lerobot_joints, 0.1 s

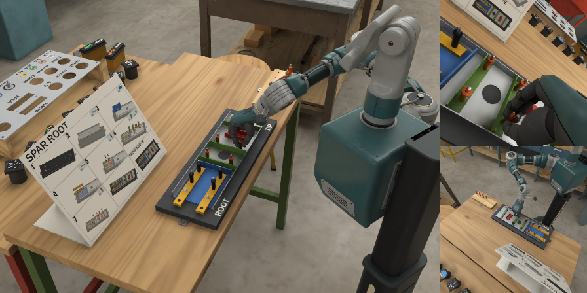R joints 91 33 -103 120 50 -60 70, 472 51 58, -1 3 -100, 86 52 1, 3, tips 16 37 124, 23 54 125, 6 55 125, -10 43 56, -22 42 51. Torso joints 693. Base. Camera -437 768 1013, 63 -44 -64, -58 -82 0
{"j1.pos": 91.1, "j2.pos": 32.7, "j3.pos": -102.7, "j4.pos": 119.9, "j5.pos": 49.8, "j6.pos": -60.3, "j7.pos": 69.7, "grip.pos": 3, "thumb_x.pos": 15.7, "thumb_y.pos": 37.0, "thumb_z.pos": 123.5, "index_x.pos": 23.5, "index_y.pos": 54.4, "index_z.pos": 125.5, "middle_x.pos": 5.6, "middle_y.pos": 54.6, "middle_z.pos": 125.0, "ring_x.pos": -10.0, "ring_y.pos": 42.6, "ring_z.pos": 56.4, "little_x.pos": -22.1, "little_y.pos": 41.7, "little_z.pos": 51.3, "t1.pos": 693.4, "forward.pos": 0.0, "left.pos": 0.0, "turn_left.pos": 0.0}

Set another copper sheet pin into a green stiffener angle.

{"j1.pos": 91.2, "j2.pos": 32.6, "j3.pos": -102.6, "j4.pos": 119.7, "j5.pos": 50.3, "j6.pos": -60.3, "j7.pos": 69.5, "grip.pos": 3, "thumb_x.pos": 15.8, "thumb_y.pos": 36.1, "thumb_z.pos": 123.5, "index_x.pos": 23.5, "index_y.pos": 55.4, "index_z.pos": 125.5, "middle_x.pos": 5.6, "middle_y.pos": 55.6, "middle_z.pos": 125.0, "ring_x.pos": -10.1, "ring_y.pos": 42.8, "ring_z.pos": 56.3, "little_x.pos": -21.7, "little_y.pos": 41.7, "little_z.pos": 51.2, "t1.pos": 693.3, "forward.pos": 0.0, "left.pos": 0.0, "turn_left.pos": 0.0}
